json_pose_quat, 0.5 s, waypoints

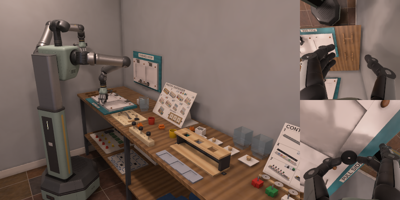R 318 -241 882, 0 -1 -100, -99 -13 0, 35, tips 0 -29 129, 23 79 145, 0 23 131, -23 87 141. L 577 190 1272, -1 0 -100, 63 77 -1, 76, tips 0 48 145, 23 -46 147, 0 -46 146, -23 -46 147. Base. Camera -1442 -1523 1619, 86 39 -32, 41 -91 0
{"right": {"position": [0.318, -0.241, 0.882], "rotation": [0.002, 0.752, -0.660, 0.005], "gripper": 0.035, "thumb": [0.000, -0.029, 0.129], "index": [0.023, 0.079, 0.145], "middle": [0.000, 0.023, 0.131], "ring": [-0.023, 0.087, 0.141]}, "left": {"position": [0.577, 0.190, 1.272], "rotation": [0.006, -0.336, -0.942, 0.003], "gripper": 0.076, "thumb": [0.000, 0.048, 0.145], "index": [0.023, -0.046, 0.147], "middle": [0.000, -0.046, 0.146], "ring": [-0.023, -0.046, 0.147]}, "base": [0.000, 0.000, 0.000]}

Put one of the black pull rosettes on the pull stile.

{"right": {"position": [0.319, -0.241, 0.879], "rotation": [0.004, 0.751, -0.660, 0.006], "gripper": 0.020, "thumb": [0.000, -0.022, 0.126], "middle": [0.000, 0.013, 0.127], "ring": [-0.023, 0.089, 0.140]}, "left": {"position": [0.578, 0.191, 1.272], "thumb": [0.000, 0.048, 0.144]}}
